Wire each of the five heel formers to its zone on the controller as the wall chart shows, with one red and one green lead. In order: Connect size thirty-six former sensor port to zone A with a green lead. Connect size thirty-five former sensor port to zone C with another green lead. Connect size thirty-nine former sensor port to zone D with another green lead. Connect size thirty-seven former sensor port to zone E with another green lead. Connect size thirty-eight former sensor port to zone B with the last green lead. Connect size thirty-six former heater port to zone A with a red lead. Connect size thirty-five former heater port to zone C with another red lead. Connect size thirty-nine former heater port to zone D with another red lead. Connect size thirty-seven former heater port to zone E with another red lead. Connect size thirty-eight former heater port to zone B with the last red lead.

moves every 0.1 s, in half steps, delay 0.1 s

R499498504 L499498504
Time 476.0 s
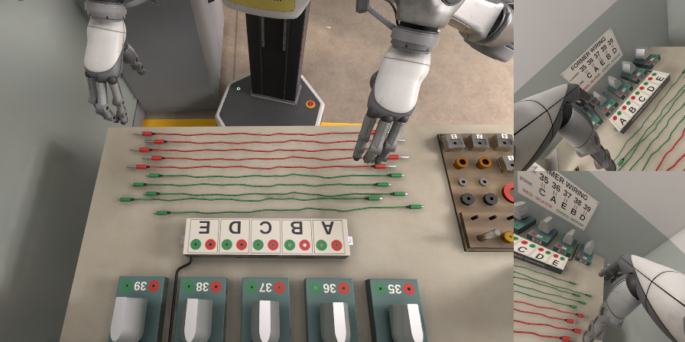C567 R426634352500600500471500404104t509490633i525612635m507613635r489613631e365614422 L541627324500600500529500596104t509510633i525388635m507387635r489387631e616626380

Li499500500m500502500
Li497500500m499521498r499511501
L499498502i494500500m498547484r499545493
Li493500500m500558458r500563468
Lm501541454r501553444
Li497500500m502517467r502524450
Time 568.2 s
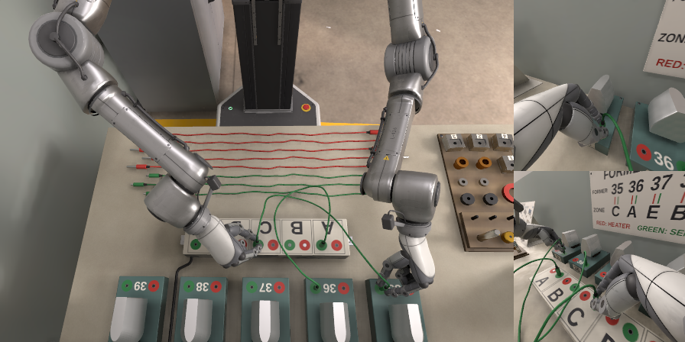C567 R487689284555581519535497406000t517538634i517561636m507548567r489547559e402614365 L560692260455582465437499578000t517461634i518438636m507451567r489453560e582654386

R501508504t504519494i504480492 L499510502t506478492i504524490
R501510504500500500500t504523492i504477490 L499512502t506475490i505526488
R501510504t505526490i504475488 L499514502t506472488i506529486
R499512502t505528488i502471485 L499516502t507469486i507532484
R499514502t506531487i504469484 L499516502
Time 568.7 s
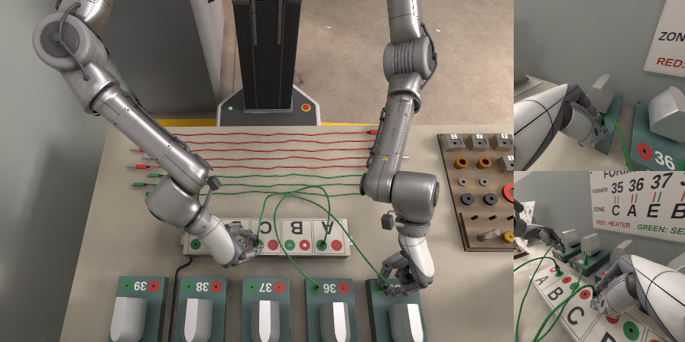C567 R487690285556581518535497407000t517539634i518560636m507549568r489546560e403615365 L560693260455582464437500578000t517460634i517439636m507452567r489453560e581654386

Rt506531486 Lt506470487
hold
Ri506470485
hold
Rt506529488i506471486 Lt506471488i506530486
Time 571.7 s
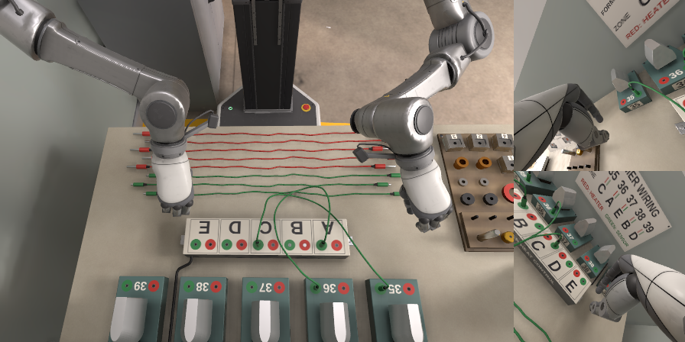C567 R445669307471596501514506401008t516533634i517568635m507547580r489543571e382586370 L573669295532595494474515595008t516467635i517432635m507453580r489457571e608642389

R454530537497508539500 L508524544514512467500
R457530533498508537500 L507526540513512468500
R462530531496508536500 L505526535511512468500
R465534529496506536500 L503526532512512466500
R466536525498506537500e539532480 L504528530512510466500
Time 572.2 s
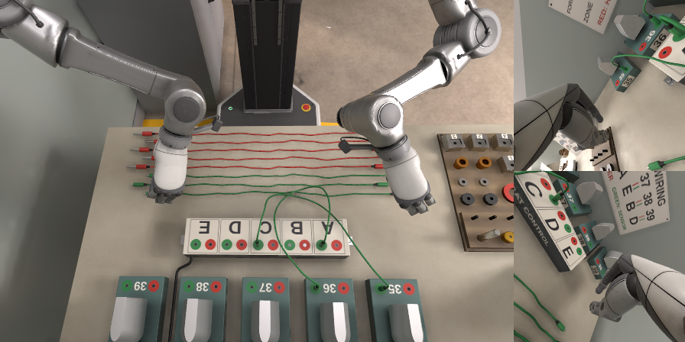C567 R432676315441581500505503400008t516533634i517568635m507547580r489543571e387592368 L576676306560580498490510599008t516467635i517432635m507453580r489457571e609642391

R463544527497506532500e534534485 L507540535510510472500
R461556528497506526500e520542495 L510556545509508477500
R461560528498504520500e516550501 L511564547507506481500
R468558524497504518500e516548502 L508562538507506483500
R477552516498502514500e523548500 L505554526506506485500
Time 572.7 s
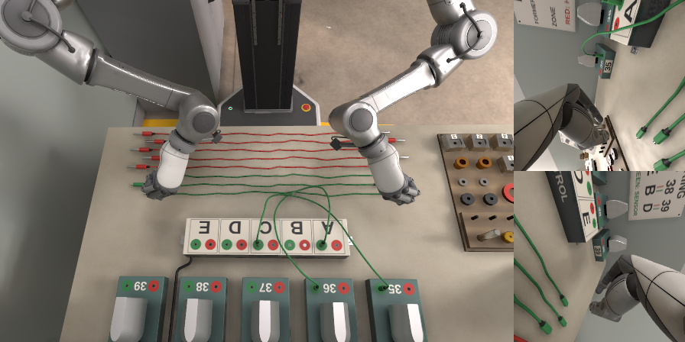C567 R421690322423563502499501400008t516533634i517568635m507547580r489543571e392604366 L579690316577564498500503600008t516467635i517432635m507453580r489457571e609646396

R482544512499502512500e521538500 L505546520504504487500
R490530507498502508500 L502530513502502492500
R496512505499500504500 L500512506
hold
hold
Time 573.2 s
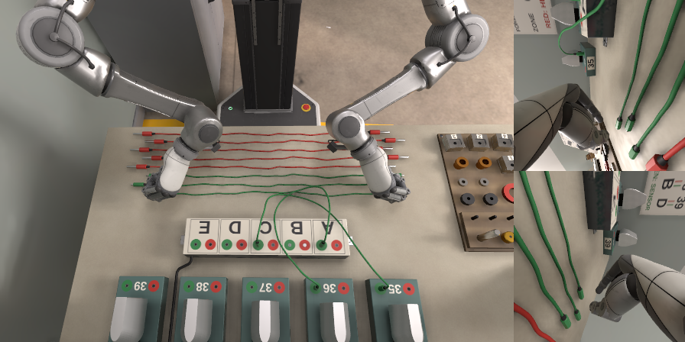C567 R417698324418557502498500400008t516533634i517568635m507547580r489543571e395609366 L580698320582557498502500600008t516467635i517432635m507453580r489457571e608648397

hold
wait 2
R498498499
hold
R500498500
hold
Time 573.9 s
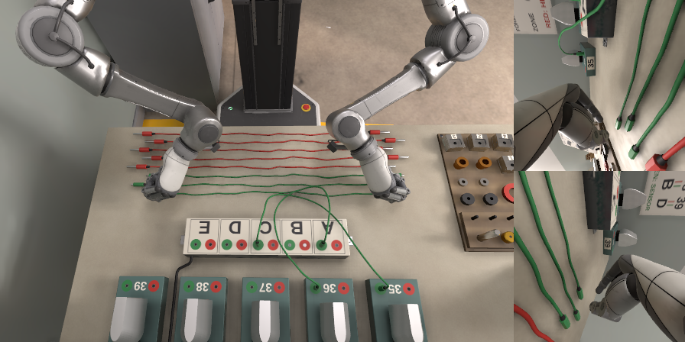C567 R417698324418557502498500400008t516533634i517568635m507547580r489543571e395609366 L580698320582557498502500600008t516467635i517432635m507453580r489457571e608648397

hold
R500516500 L500514500
R501530498 L501530498
R502534501 L501534498501500498500
R501532502 L498530499e489506495
R499526502 L498526501500502500500e491504495
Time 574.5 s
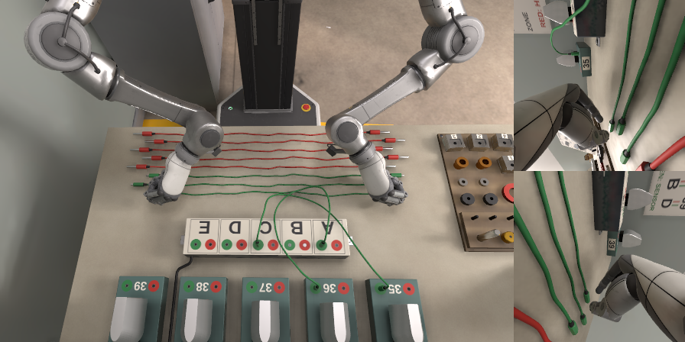C567 R418704323418557502498500400008t516533634i517568635m507547580r489543571e398615367 L580704319582557498502500600008t516467635i517432635m507453580r489457571e606650397

R499520502 L499518502
R499510502 L501508504
R501506504501500498500 L501506504
hold
Lt500501500
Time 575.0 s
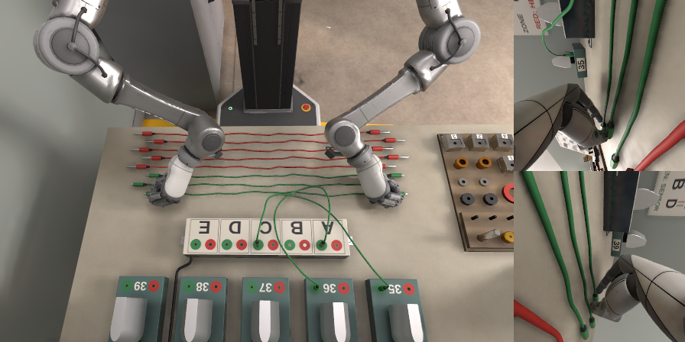C567 R418707323418557502498499400008t516534634i516568635m507547580r489543571e399616367 L580707319582557498503500600008t516466634i516432635m507453581r489457571e605651397

Rt500501500i500498500 Lt500498500i500501500
R501504504t501504500i501495500 L501502504t501495500i501504500
R500502506 L500500506
Rt501504500i501493499 Lt501494500i501505500
Rt501505500i501492499 Lt501494500i501506500
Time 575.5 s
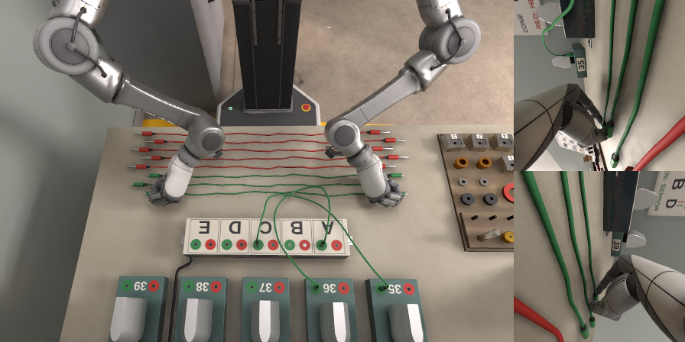C567 R418707323418557502498500400006t516535634i516567636m507547580r489543571e398616367 L580707320582557498503500600004t516464635i517434636m507453581r489457571e605651397

Rt501505500 Lt501493500i501506500
Rt501506500i501493500 Lt502492499i501507499
Rt501507500i501493500 Lt501494498i501505498
R499500504t501504499i501496499 L501500502t501490497i501509497m500500498r500500498
R501490502t501508497i501493497m500500499 L498488501t502486495i502513495m500500496r500500497
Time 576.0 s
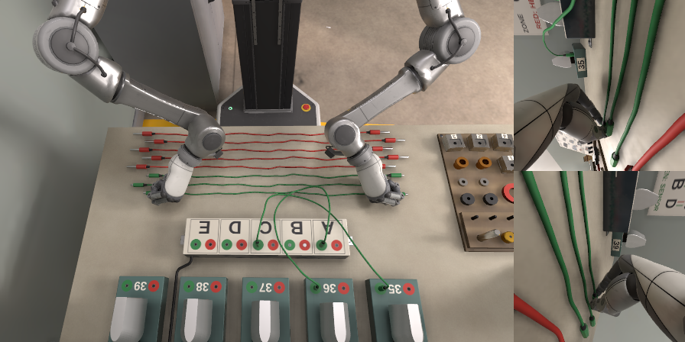C567 R418707324418557502498500400000t516538636i517562637m507547580r489543571e398616367 L580707320582557498503500600000t517461635i517437636m507453580r489457571e606651397

R506474502t501511496i502489495m500500497r500500497e500480492 L493474502t501485495r500500497
R508462502t502515495m500500496 L491462502t501488496i502511496m500500497r500500497
R509462505t501511497i501495497r500500497 L491462504t500492498i501507498m500500497r500500497
R505474504t501508498m500500497r500500497 L493474504t500494498i501506498m500500497r500500497
Rm500500497r500500497 Lt500493498m500500497r500499497
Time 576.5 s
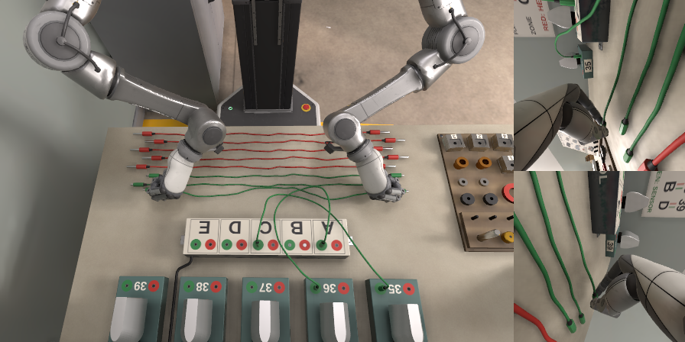C567 R420700324418558502498500400000t517539635i517562636m507547576r489543568e397611366 L578700320582557498503500600000t517460635i517437636m507452575r489457566e607649397

Ri501492498m500500497r500501497 L500498500t500493498i501507498m500500497
Rt501507498m500500497 Lt500493498r500499499
hold
hold
hold
hold
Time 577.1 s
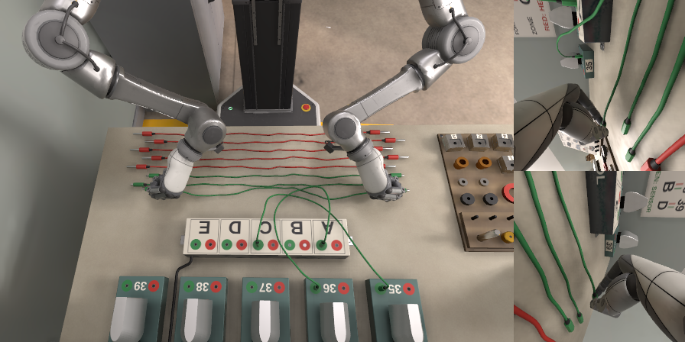C567 R420699324418557502498500400000t516538635i517561636m507547572r489544564e397611366 L578699320582557498503500600000t517461635i517437636m507452572r489455564e607649396

hold
R505484497498502485500 L493484496500498515500
R509468492498502470500 L486468490497498530500
R508462488497502466500t501508498 L482460489498498535500e518484501
R506462487495502465500t501507498r500501500 L482462491498496535500e517484499
R506464485495504465500t501507498 L481464488496496534500
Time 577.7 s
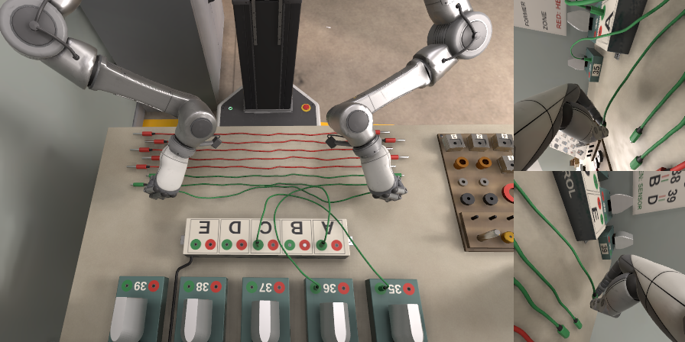C567 R422694321432573502496499400000t516538635i517561636m507547572r489544564e390605368 L575694317568573498501501600000t517461635i517437636m507452572r489455564e609647397

R508468486497504466500t501507498e462466518 L481468486496498534500
R511470484495502465500t501507498e463472521 L480470484498498535500
R513472485495502465500t501508498e464478523 L478472483498498535500
R510478486496502463500e466486525 L479476486498498535500
R508482486496502463500t501509498i502491497r500500499e465488527 L482480489498496535500
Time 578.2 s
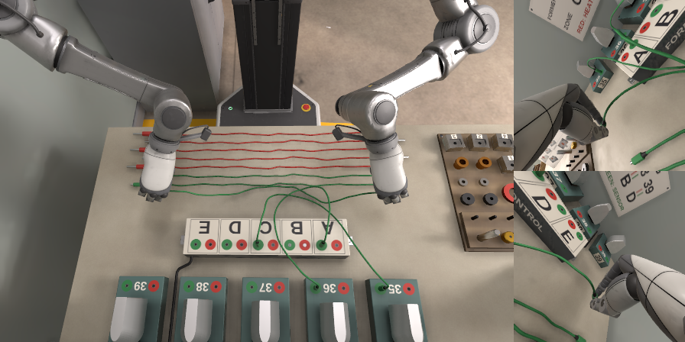C567 R426686316462593500492497400000t516538635i517561636m507547572r489545564e377596376 L567686312538593499498503600000t517461635i517437636m507452572r489455564e613645398

R508486488497502466500t501510497i502490496m500501498r500500498 L484486489496496534500
R508488488497502466500t501509497i501491497 L484488489496498534500
R510490486495504465500t501508498i501493498 L483488487498498537500
R510492486496504463500t501509497i501492497 L481490486498498537500t500493498
R511492484496502463500t501507498i501492498 L479494486496498534500t500493498
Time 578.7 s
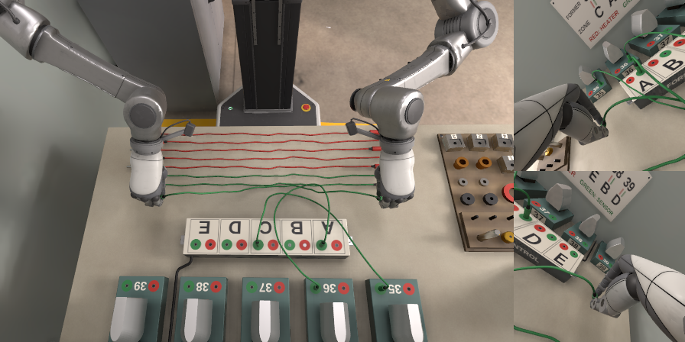C567 R430684312494600498489497401001t516538635i517561636m507548570r489545562e368596383 L561684308505600498494503600000t517461635i517437636m507452572r489455564e614647402

R511496484495502465500t501509497i501491497 L479494486496496534500t500493498
R508498486495502465500t501510497i502490497e486514519 L479496486498496535500t500493498
R510498488495502465500t501511497i502489496m500500499r500501499 L481498486498498535500t500493498
R508500488495504465500t501512497i502488496m500500498 L483500487496498534500t500493498
R505504489496504463500t502514496i502487495r499501499 L484504489496496534500t500492497i501508497
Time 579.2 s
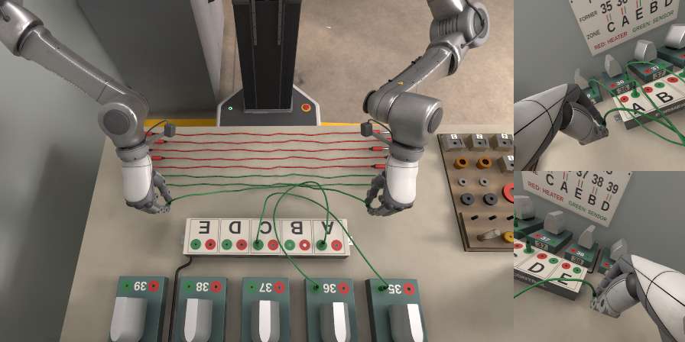C567 R435683307527596494485498401000t516538635i517561636m507548569r489546561e364600390 L554683304473596496491502600000t517461635i517437636m507452572r489455564e613651406

R505508489495502465500t502514496 L486508492496496534500t500493498i501507498
R507516490497502468500t501514496r500500499 L486514490497498532500t500493498
R510534488498502472500t502513496 L488534490499498527500t500492498e487516511
R508550488496502478500 L490550491498498520500t500492498
R504552493496502484500 L496552493498498516500t500491498i501508498
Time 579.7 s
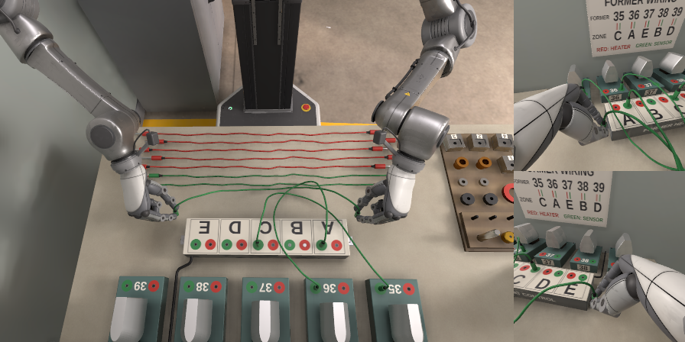C567 R438690303552585491484500401000t516538635i517561636m507548568r489546560e364614396 L549690301448585494488500599000t517461635i517437636m507452572r489455564e610656410

R501544498498502487500 L499544498499498512500t500490497i501509497m500500499r500499499
R508528500t502512496i502489496 L493526502t500489497i502510497m500500498r500499498
R516512502t501508498i501493498 L487512502499500502500t500491497i502509497m500499498
R516502502t501507498i501494498m500500501r500500501 L485504502t500493498i501506498m500500499
R515500500m500500502r500499502 L487500502t500493498m500500501r500500501
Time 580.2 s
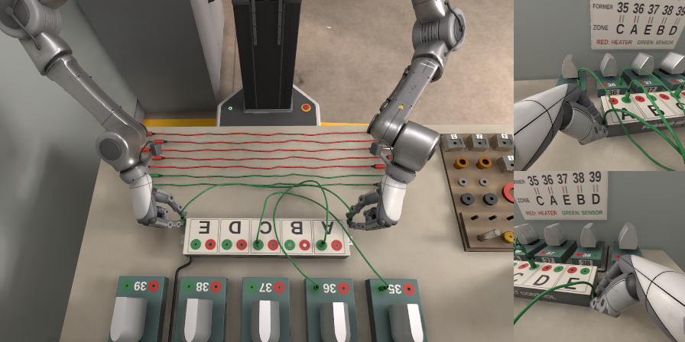C567 R440697303557582490483500401000t516538635i517561636m507548568r489546560e366623399 L547697300443582493488500599000t517460635i518438636m507452570r489454562e607659411

R512498501i501493498m500499503r500499503 L489498503t500492498i501507498
R512498501t501508498i501492498 L487498502t500491497i501509497
Rt501509497i501490497m500500501 Lt500490497i502510497m500500499r500500499
Rt502511497i502489497m500501498r500501499 Lt500489496i502511496m500500498
Rt502512497i502488496r500501498 Lt500489496i502513496r500499498
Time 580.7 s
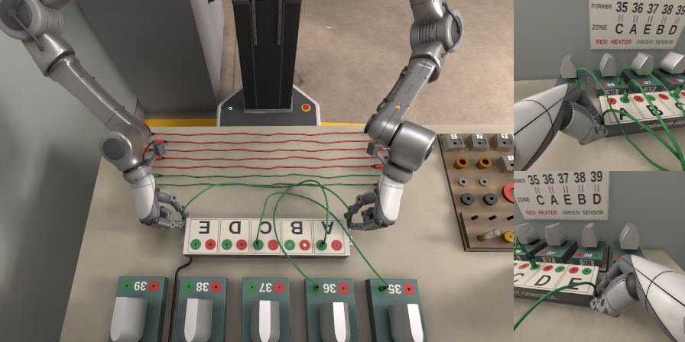C567 R441697302556582490482500402000t516538635i517561636m507548571r489546563e367624398 L546697300444582492487500599000t517460635i517437636m507452570r489454562e605659411

Rt501513496i502487495m500501498 Lt500487496i502514496m500500498
R508496502t502517495i503484494m500500499 L491496502t500484495i503517494
R497486503t503526490i505475489 L503480503t502475490i505526489m499500500
R487472502t504532486i506469484 L514458502499506502500t502469486i506532484
R485450502500502500500t504529488i506472487m500500499r500500499e483456493 L516430502500510500500t502469485
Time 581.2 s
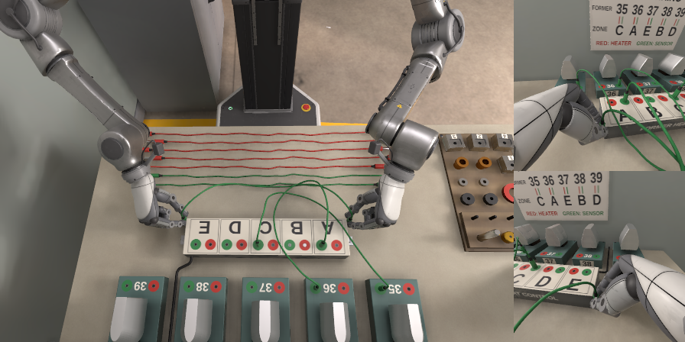C567 R439695302557582490483500402000t517539635i517561636m507549569r489546561e365622398 L547693300443582493489500599000t517459635i517438636m507452569r489454561e608657411

R493430502500504500500t503520493i504480492e481440488 L504408501500512500500t502471487i506529486m500499499r500500499
R496420499500504500500t502515495i503485494m500500499 L480406496500514500500t501475489i504526488
R491420493500504500500t502517494i502483493 L455416491500514500500t502472488i505529486
R480430476500504500500t502516495i499484494 L427444485500516500500t501479492i504522491m500500499
R466444459500506500500t502516495 L407470484500520500500t500485495i502516494
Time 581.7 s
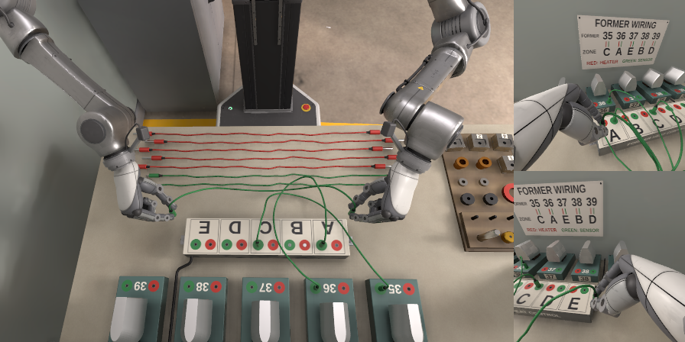C567 R436675300556582487478500402000t516538635i517561636m507549568r489546561e361606396 L538672298443582500501500600000t517459634i519438636m507451568r489454560e611648400

R457464446500508500500 L399486481500520500500t500485495
R451482440500508500500t502516495i503484494 L397492483500516500500t501482493i500519492
R451488438500508500500 L399494483500514500500t501478492i502522491
R451490438500508500500t503519493i504481492e523476463 L399492483499516502500t502475490i503525489
R451492438499508502500t503522492i504478491e529476458 L399492483499516502500t503472488i505527487
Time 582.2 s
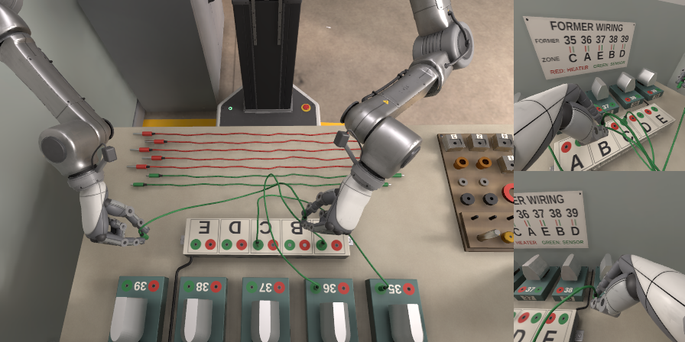C567 R423670283556581484472500404000t516538635i519561636m507549568r489546561e364598389 L510670293444582510518500598000t517460635i517438636m507451567r489454560e595647384

R452494436499510502500t503526490i503476489 L399492483500514500500t504469486i506530486
R455498439499510502500t504528488i504473487 L399492483498514499500t504468485i505531484
R458508444499508502500t505531486i506471485 L401494484498514499500t504468485
R468526458499506502500t505532485i506469484 L404498485500516500500t504468485
R483544472t504532485 L413506485499514502500t504468486
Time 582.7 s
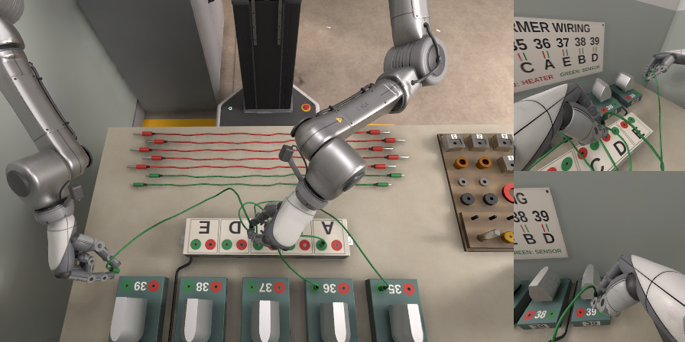C567 R411672266554582480465500406000t517539635i517560636m507549568r489546561e372595380 L482669288446582519533499595000t517459634i517438636m507451567r489454560e574641371

R492550485500504500500t504532486 L434526485498510501500t504468486
R494548492t504532486 L458548488498508499500t504468485
R499542498t504529488i505472487 L477552491t504468485
R502536501t503525490i504476489 L490550497499502502500t504468485
R503528503t503523491i504478490r500501499 L499542502t504468485
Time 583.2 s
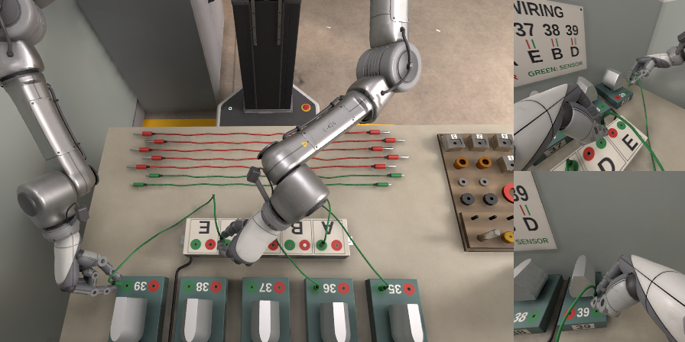C567 R409684263554582480464501407000t517539635i518561636m507549568r489546561e378603377 L470679285447582523539500592000t517459635i517438636m507451567r489454560e562639368

R503524505t502515495i501484494m500500499 L503532503t504468485
R505512506498502501500 L503516503t503471487i505528487
Ri503484494 Lt502479492i504520492
Lt501484495i502515495
R503496505500500500500 Lt502484495
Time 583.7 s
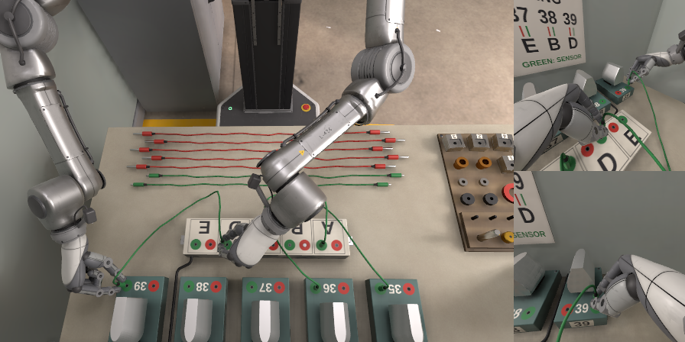C567 R409689263553582479463500407000t517539635i517561636m507549567r489547560e379609377 L470686285447582523539500592000t517459635i519438636m507451567r489454560e559641369

Lt502484495i501516494
Lt502484494
hold
hold
R505496506 L503498503e498490493
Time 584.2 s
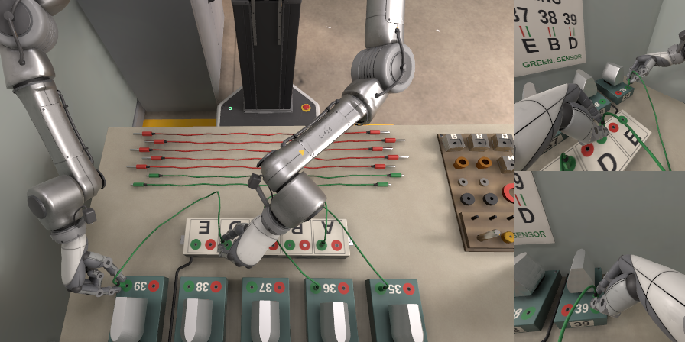C567 R409689263553582479463500407000t517539635i518561636m507549567r489547560e379609377 L470686285447582523539500592000t517460635i518437636m507451567r489454560e559641369

hold
R505496506
hold
L503496503
hold
R503498503 L503498505
R503500503 L505500506
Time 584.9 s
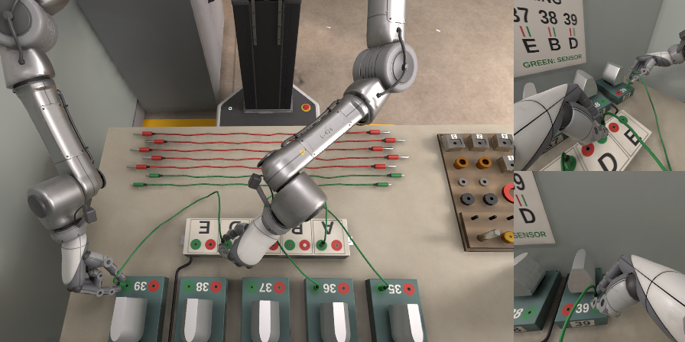C567 R409689263553582479463500407000t517539635i518561636m507549567r489547560e379609377 L470685285447582523539500592000t517460635i518437636m507451567r489454560e560641369

R503502503 L507502506
R503504505 L505504506
R505504506 L503506503
R505506506 L503508503
R503508505 L503510503
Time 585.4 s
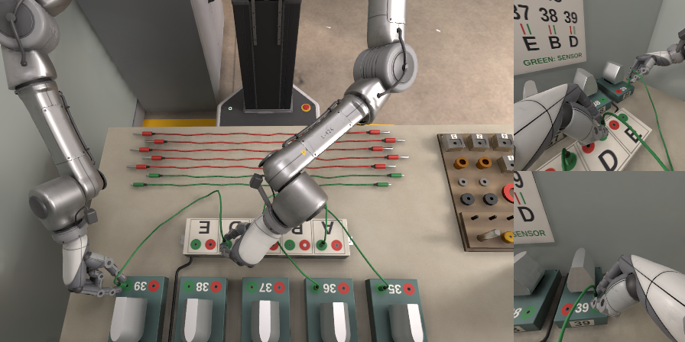C567 R409690263553582479463500407000t517539635i518561636m507549567r489547560e380610377 L471687285447582523539500592000t517460635i518437636m507451567r489454560e560641369

R503508505 L501510502
R503506505 L501506502
R503506505 L501504504
R503508503t504519493i503481492m500500501 L501506504t503481493i502519492
R503508503t504522492i503478491 L501508502t504478492i503522491
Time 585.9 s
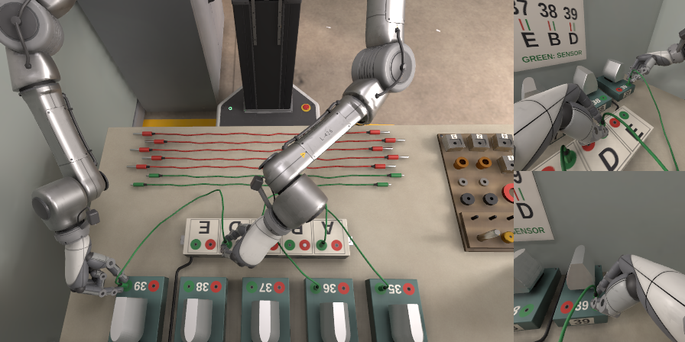C567 R409692263554582479463500407000t517539635i518561636m507549567r489547560e381612377 L471689285447582523539500592000t517460635i518437636m507451567r489454560e559642370

R503510505t505525490i504475489 L501510502t504475490i504525489
R503510505t505527489i502472487 L501512502500500500500t505472488i505527488
R504506501t505525490i498475488 L503512503t505469486i504530485
R503510503t506527489i504473487 L503512503t505468485i504531484
Rt506531487i506471486 L501514502t506468485
